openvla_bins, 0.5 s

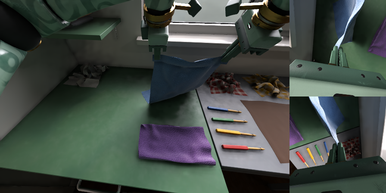R 279 -135 349, -1 33 94, 11 -94 33, 3. L 45 -148 364, 9 35 93, -6 94 -34, 2. Base. Head 5 48. Camera 1198, 0 -67 -74

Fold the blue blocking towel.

128 128 128 128 128 128 14 128 128 128 128 128 128 0 128 128 128 128 128
